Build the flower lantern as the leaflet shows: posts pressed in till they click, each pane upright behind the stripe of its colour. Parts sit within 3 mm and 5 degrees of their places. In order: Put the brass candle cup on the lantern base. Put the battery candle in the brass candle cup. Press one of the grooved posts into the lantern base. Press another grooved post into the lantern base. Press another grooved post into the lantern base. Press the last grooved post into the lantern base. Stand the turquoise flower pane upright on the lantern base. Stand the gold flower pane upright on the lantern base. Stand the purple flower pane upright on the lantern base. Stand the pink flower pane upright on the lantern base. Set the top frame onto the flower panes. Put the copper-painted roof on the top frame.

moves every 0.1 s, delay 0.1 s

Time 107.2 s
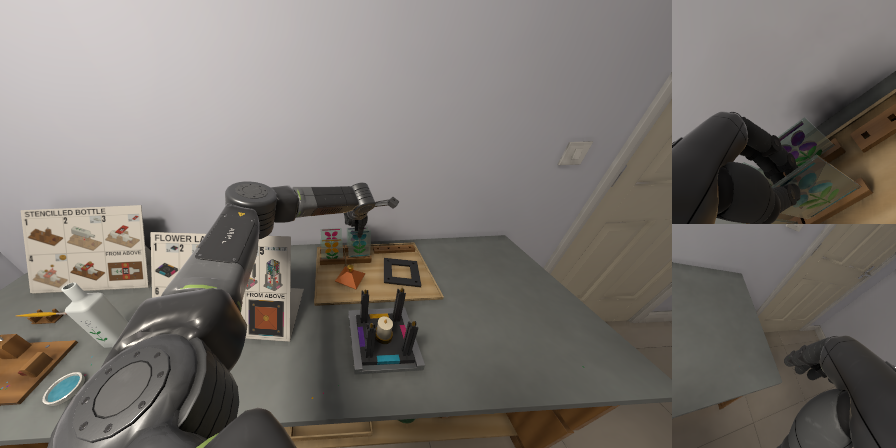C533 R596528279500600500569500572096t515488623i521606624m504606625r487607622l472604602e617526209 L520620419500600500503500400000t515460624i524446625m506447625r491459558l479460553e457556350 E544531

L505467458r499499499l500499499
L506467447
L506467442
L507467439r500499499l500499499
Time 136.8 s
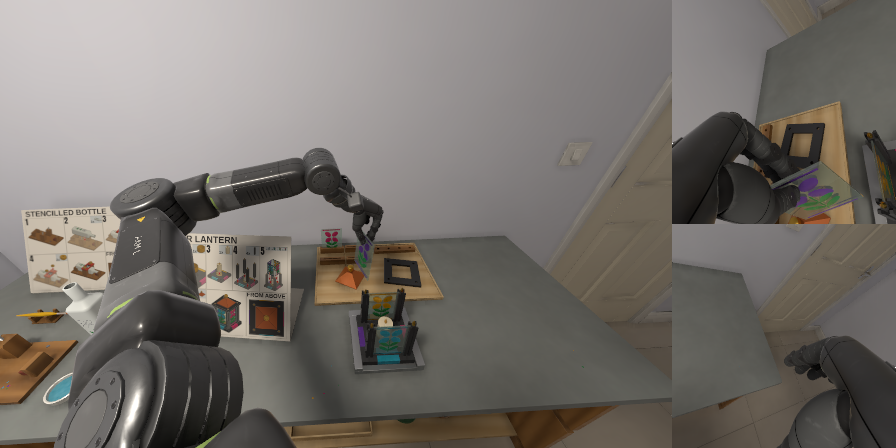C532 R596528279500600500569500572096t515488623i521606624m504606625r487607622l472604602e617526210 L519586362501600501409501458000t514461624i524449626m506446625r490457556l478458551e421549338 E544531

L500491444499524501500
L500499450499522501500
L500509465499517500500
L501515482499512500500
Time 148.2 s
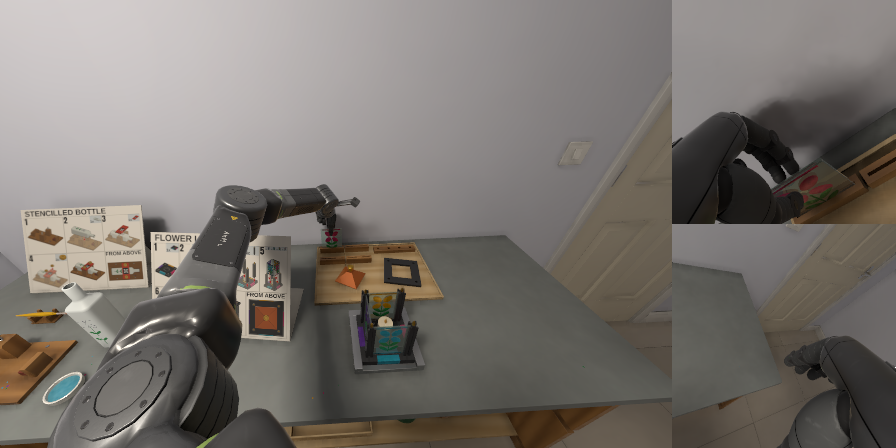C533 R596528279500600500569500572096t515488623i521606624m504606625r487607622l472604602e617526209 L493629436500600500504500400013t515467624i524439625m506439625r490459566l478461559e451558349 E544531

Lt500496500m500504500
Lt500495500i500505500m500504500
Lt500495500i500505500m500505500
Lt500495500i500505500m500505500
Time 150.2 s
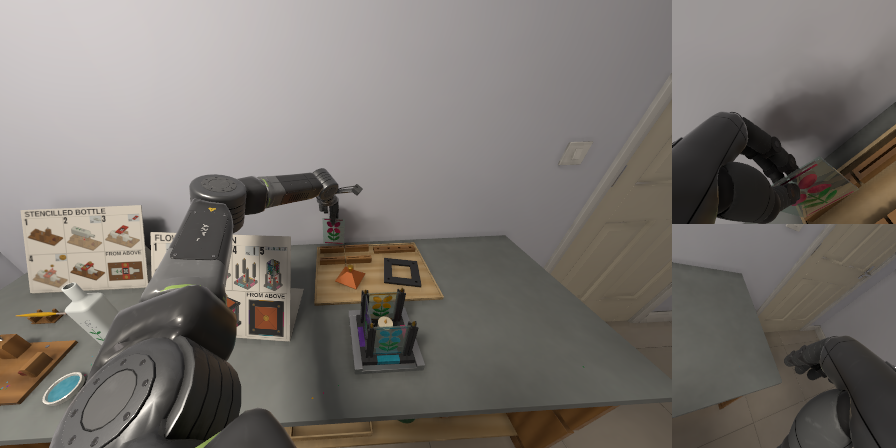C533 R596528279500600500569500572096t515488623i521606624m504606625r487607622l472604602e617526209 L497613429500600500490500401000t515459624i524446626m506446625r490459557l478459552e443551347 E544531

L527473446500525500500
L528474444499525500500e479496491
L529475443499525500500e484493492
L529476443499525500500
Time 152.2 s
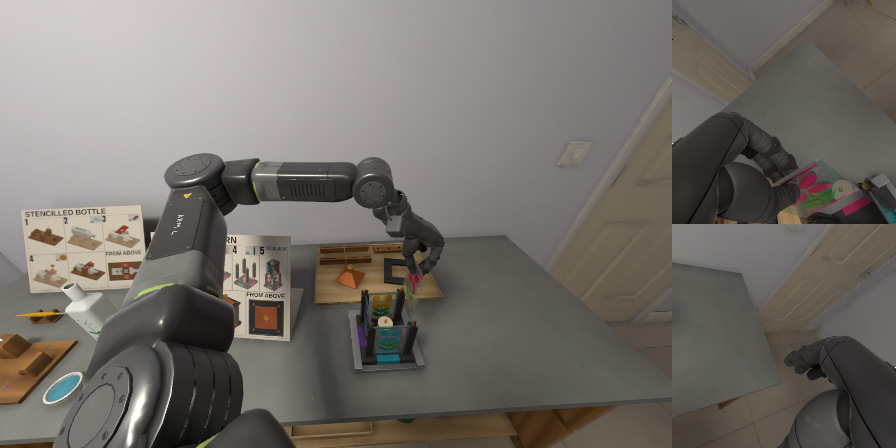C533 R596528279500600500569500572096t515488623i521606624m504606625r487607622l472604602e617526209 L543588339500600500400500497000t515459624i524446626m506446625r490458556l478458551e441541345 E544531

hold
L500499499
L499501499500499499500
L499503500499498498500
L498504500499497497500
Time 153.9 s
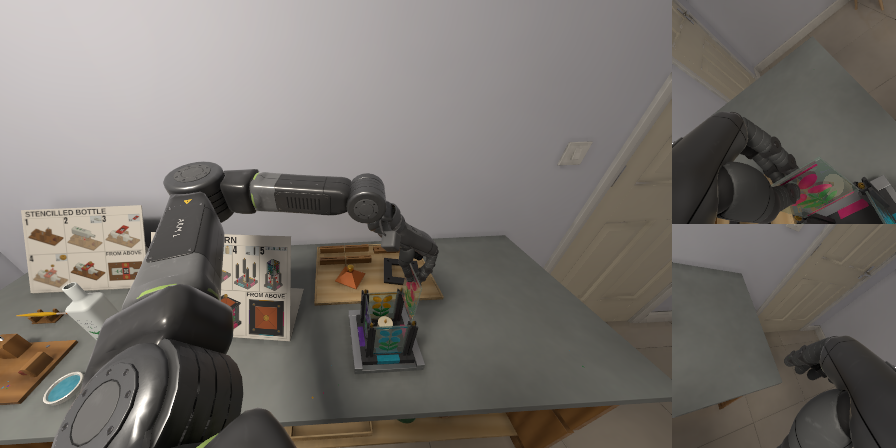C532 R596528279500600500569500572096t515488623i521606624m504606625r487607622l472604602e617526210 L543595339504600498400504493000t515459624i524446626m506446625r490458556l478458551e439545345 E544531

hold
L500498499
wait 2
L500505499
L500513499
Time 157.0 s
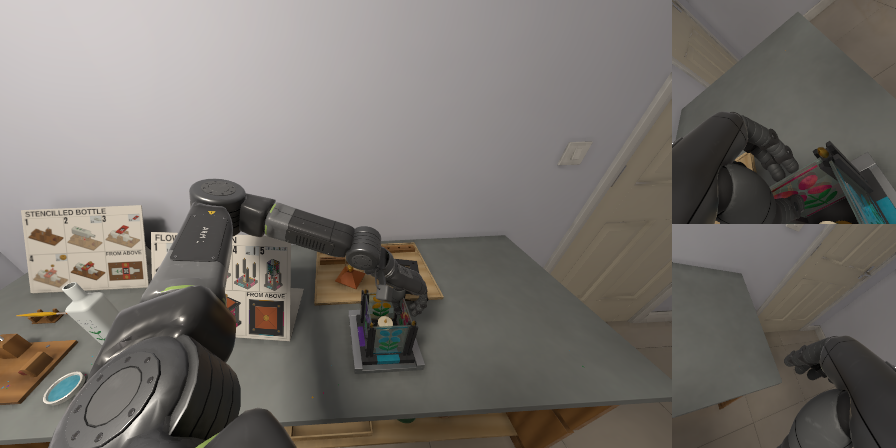C532 R596528279500600500569500572096t515488623i521606624m504606625r487607622l472604602e617526210 L543623339504600498400504493019t515471625i524436625m506436625r490460561l478460555e442553348 E544531

Lr500500502l500500502
Lr500500502
L500498499r500500502
L500497499r500500502l501500501
L500495499r500500502
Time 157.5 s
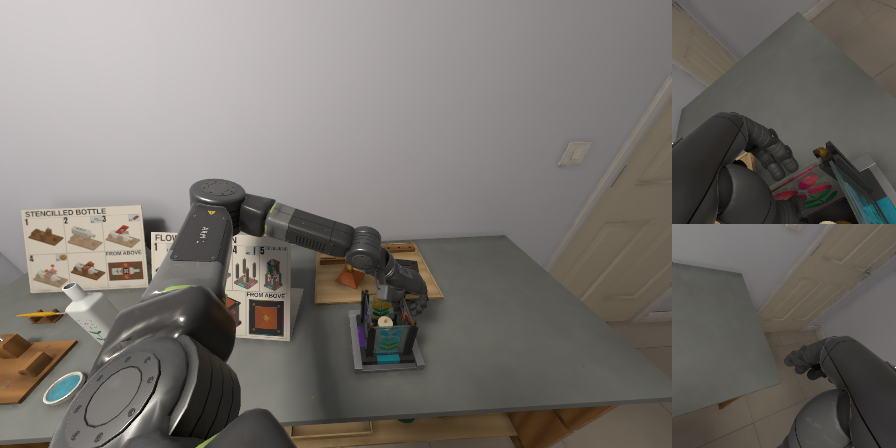C532 R596528279500600500569500572096t515488623i521606624m504606625r487607622l472604602e617526210 L543623339504600498400504493020t515471625i524436626m506436625r490460564l478460558e442553348 E544531

L499489499
L499480499l500501501
L500470500501500501500
L502464503
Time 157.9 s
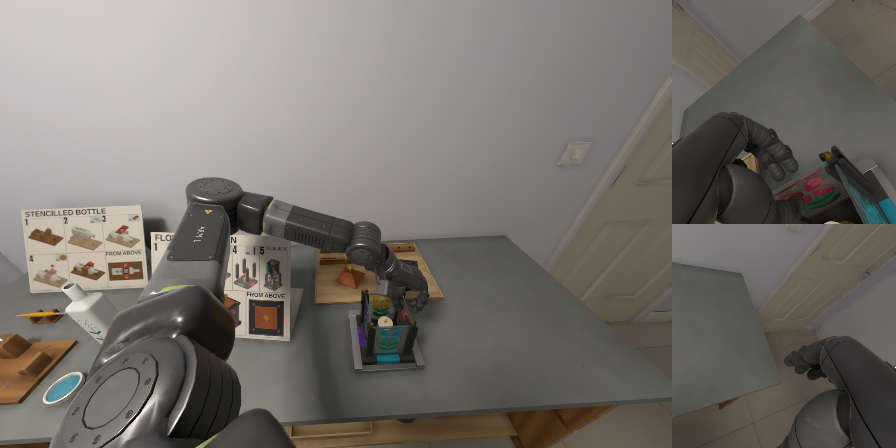C532 R596528279500600500569500572096t515488623i521606624m504606625r487607622l472604602e617526210 L543619339504600498400504493020t515471625i524436626m506436625r490460566l479460559e441552347 E544531

L505465514501500502500
L508471524501500503500e509487501
L508482526e510489501
L507491522501500501500
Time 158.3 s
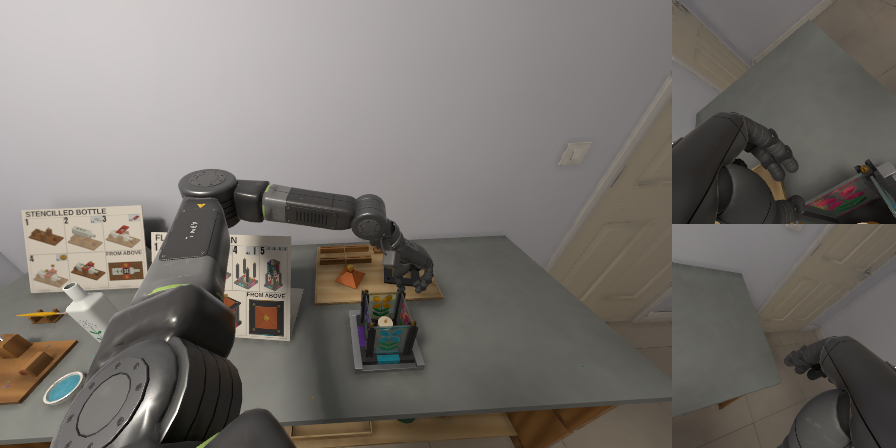C532 R596529279500600500569500572096t515488623i521606624m504606625r487607622l472604602e617526210 L545606345501600499400501493020t515471625i524436626m506436625r490460566l478461560e443548347 E544531

L503499512
hold
hold
hold
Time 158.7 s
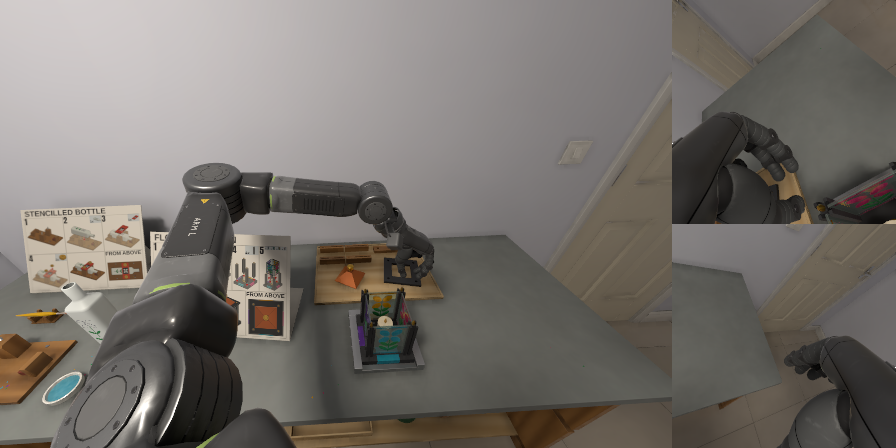C533 R596528279500600500569500572096t515488623i521606624m504606625r487607622l472604602e617526209 L546604351500600500400500493020t515471625i524436626m506436625r490460566l478461560e444546347 E544531

L500499499
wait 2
L500499499
L500499499
hold
L500499499
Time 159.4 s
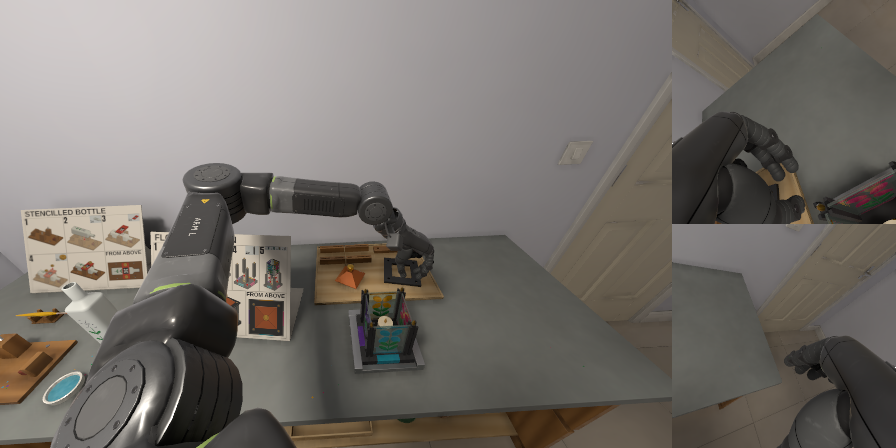C533 R596528279500600500569500572096t515488623i521606624m504606625r487607622l472604602e617526210 L546604351500600500400500493020t515471625i524436626m506436625r490460566l478461560e445546347 E544531

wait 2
Lt500501500i499498501m500501500
Lt500509501i499487502m499507496
Lt500524502i496473502m499518477
Lt500533500i496467499m500520461
Lt500532497i493472496m501511458
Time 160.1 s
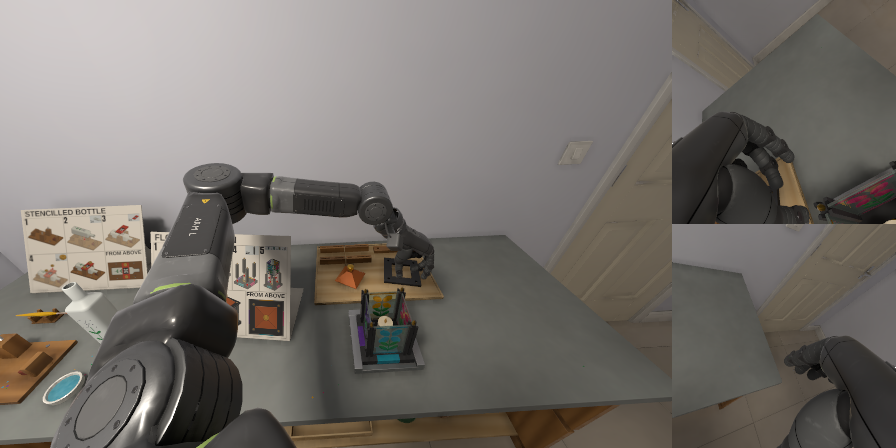C533 R596528279500600500569500572096t515488623i521606624m504606625r487607622l472604602e617526210 L546604352500600500400500493032t515481626i523422628m505445618r490460566l478461560e445546347 E544531

Lm501503476
Lm500501491
Lm500500496
hold
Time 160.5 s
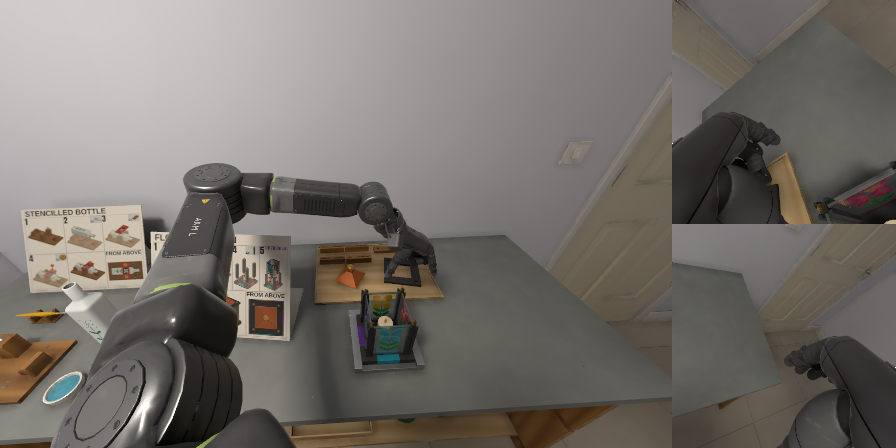C533 R596528279500600500569500572096t515488623i521606624m504606625r487607622l472604602e617526210 L546604351500600500400500493070t514512623i516395624m506457578r490460566l478461560e445546347 E544531

L501499502500497500500t500490501i499505501
L503499508500492500500t500485501i499510501
L505505517500486500500t500485499i499512501
L507515524500480500500t500489493i500513494
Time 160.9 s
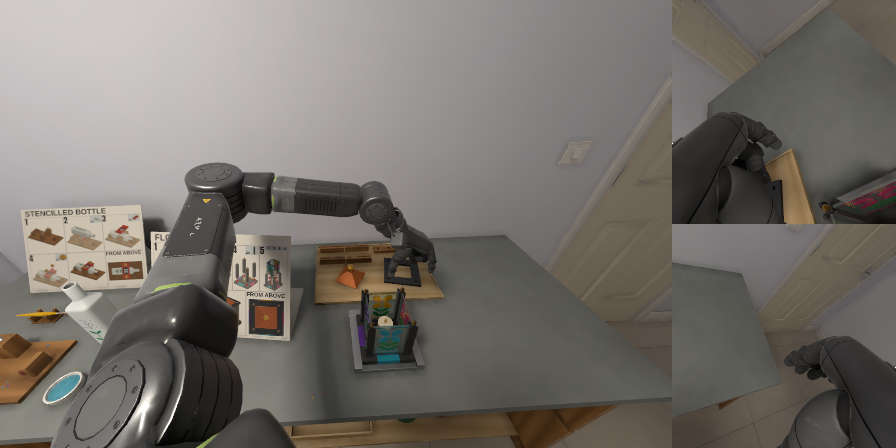C533 R596528279500600500569500572096t515488623i521606624m504606625r487607622l472604602e617526210 L547604354500600500401500485056t515500624i515403625m506457575r490460566l478461560e445546347 E544531

L507524528500475500500t501488486i500513489
L508527529501474500500t501490485i501513483
L508528528501474500500t501490489i501511488
L508529527501474500500t499498497i500501499m500500499e524508503
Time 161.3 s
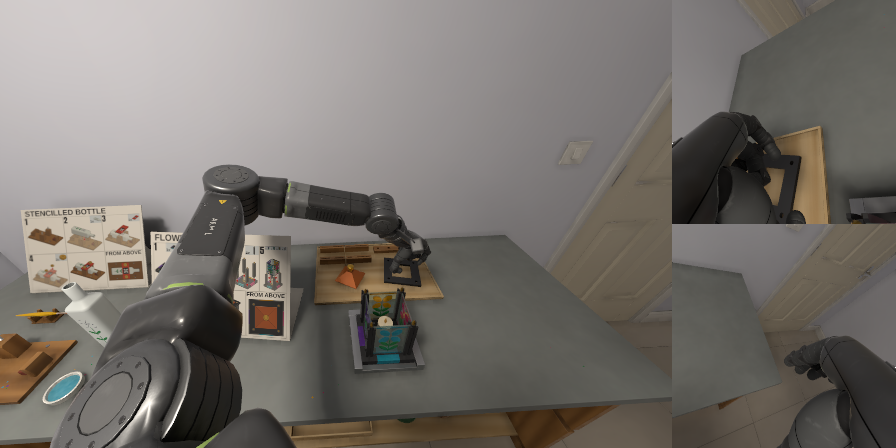C533 R596528279500600500569500572096t515488623i521606624m504606625r487607622l472604602e617526210 L550614366500600500412500453032t516486610i515421611m506457575r490460566l478461560e451547349 E544531

L507530527501473500500t500496498i500502501m500500497r500499498l501500498e526509503
L507529527501473500500t500499499i500502498m501500500r500499500l501500500e529513503
L507530527501474500500t501498498i501502496m500500501e530516502
L507531526500474500500i501501498r500500501l500500501e533519501
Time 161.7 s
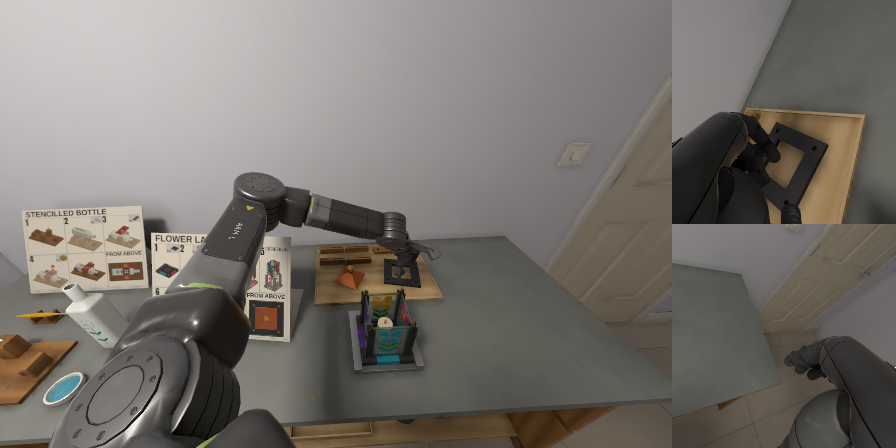C532 R596528279500600500569500572096t515488623i521606624m504606625r487607622l472604602e617525209 L553627378500600500436500424026t516482607i516425609m506457573r490459565l479461559e462551350 E544531

L508529526501474499500e534518499
L507532524501474500500i500501500e535519496
L505529520501477500500
L503524513501481500500
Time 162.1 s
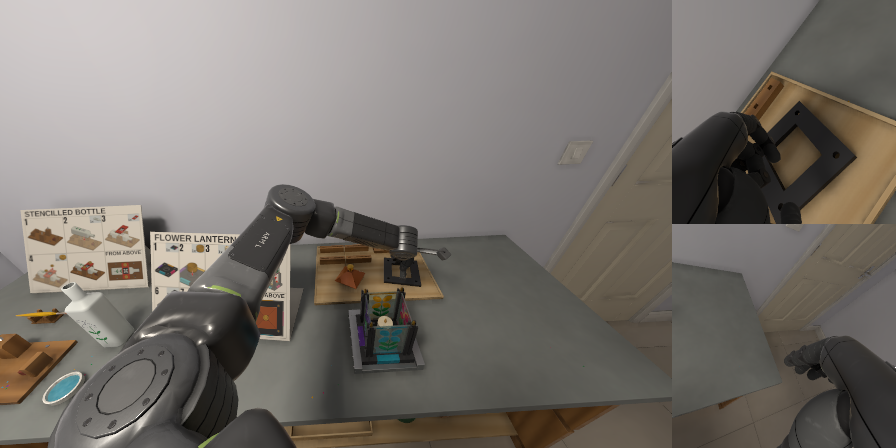C533 R596528279500600500569500572096t515488623i521606624m504606625r487607622l472604602e616526209 L556641389500600500467500405025t516481606i517425608m506456574r490459566l479461560e475559350 E544531

L501517506501487500500
hold
L500500499
hold
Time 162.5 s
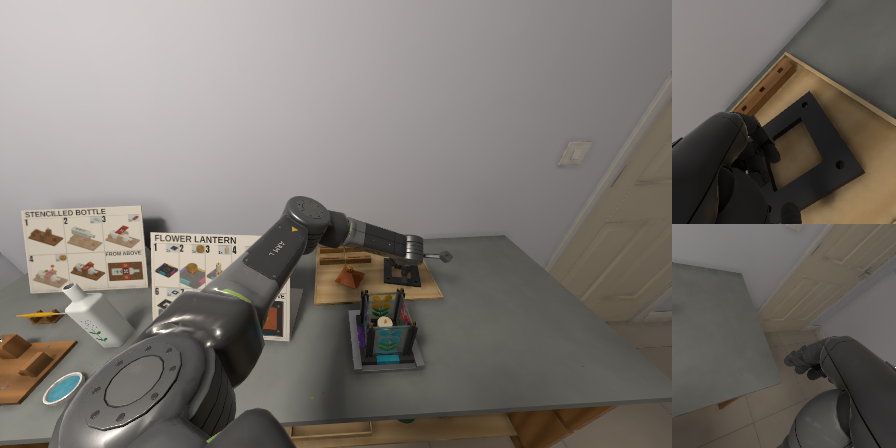C533 R596528279500600500569500572096t515488623i521606624m504606625r487607622l472604602e616526209 L557647391500600500482500402025t516481606i516426608m506456574r490459566l479461560e482565348 E544531

hold
L500505500
L500511500
L500518499
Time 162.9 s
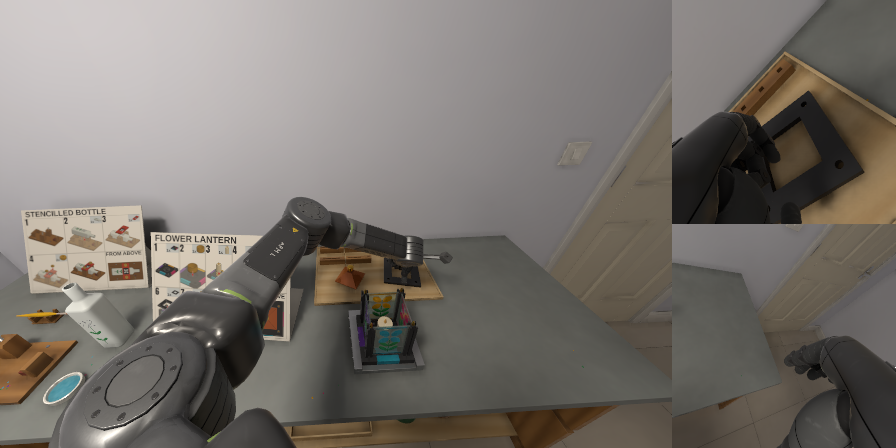C532 R596528279500600500569500572096t515488623i521606624m504606625r487607622l472604602e617526209 L557648392500600500482500402025t516481606i516426608m506456574r490459566l479461560e483565348 E544531

L500521499
L500519499
L500514499500500500500
L499507499
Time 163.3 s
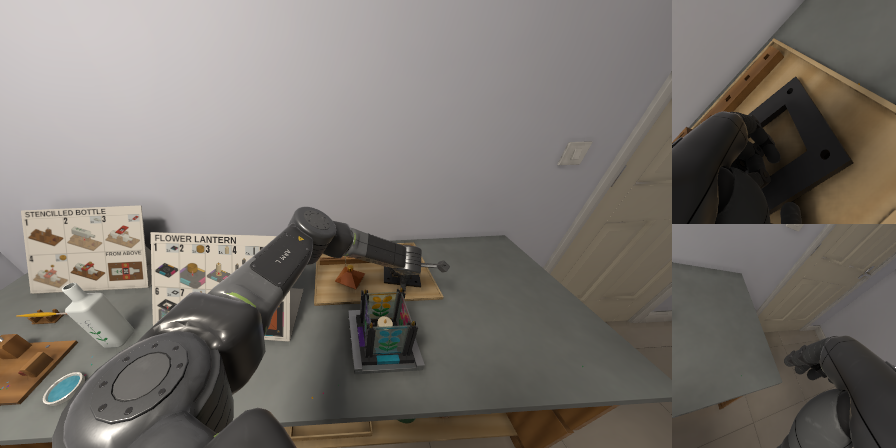C532 R596528279500600500569500572096t515488623i521606624m504606625r487607622l472604602e617526209 L557657392500600500482500402025t516481606i516426608m506456574r490459566l479461560e485570347 E544531

hold
hold
Lt500498500i500502500
Lt500496500i500505500
hold
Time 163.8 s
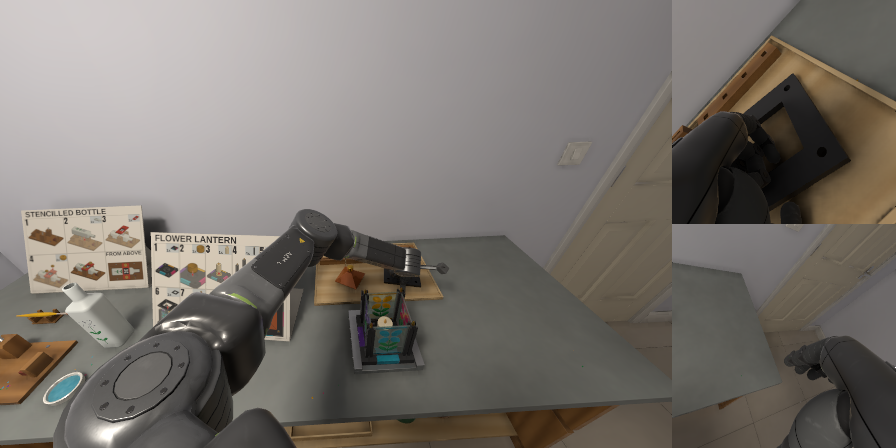C532 R596528279500600500569500572096t515488623i521606624m504606625r487607622l472604602e617526210 L557658392500600500482500402025t516481606i516426607m506456574r490459566l479461560e485572347 E544531

Li501504501
Lt501498500i501504501
Lt501498500i501504501
Lt501497500i500504500
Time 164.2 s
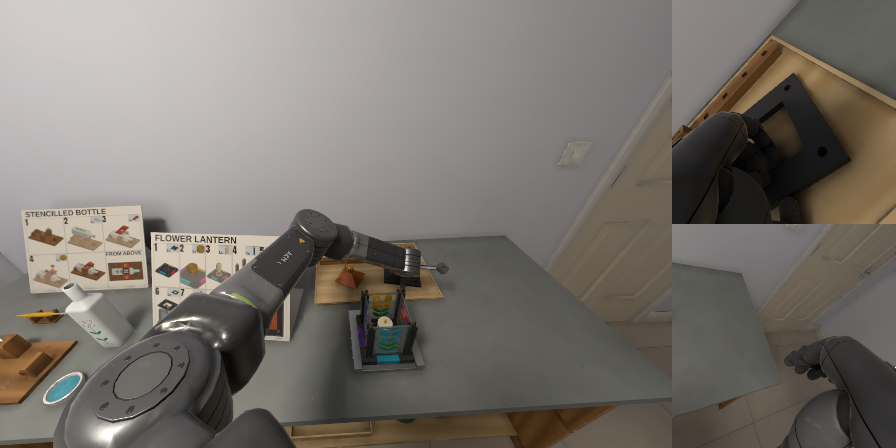C532 R596528279500600500569500572096t515488623i521606624m504606625r487607622l472604602e617526210 L557658392500600500482500402017t517476606i518432607m506456574r490459566l479461560e485572347 E544531

L500500499t500497500i500505500
Lt500501500i499500500
Lt500496499i500504499m500500498r500500499l500500499
Lt501490497i502509496m500500497r500500497l500500497
Lt501486495i502513494m500500497l501500497
L499501499m500500497r500500497
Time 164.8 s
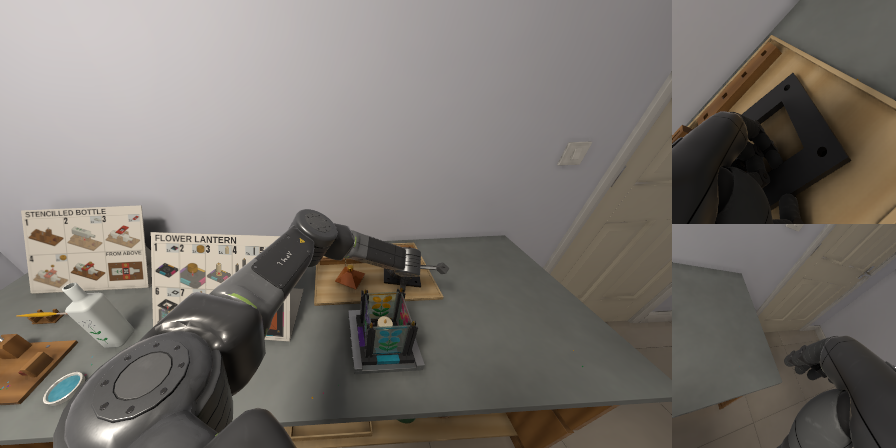C532 R596528279500600500569500572096t515488623i521606624m504606625r487607622l472604602e617526210 L557658392500600500482500402014t517474606i518434607m506456572r490460564l479461558e485572347 E544531

Lt501486495i502514494m500500497r500500497l501499497
L499500499m500500497
Lm500500497r500500497l500500498
Lm500500497r500500497l500500498
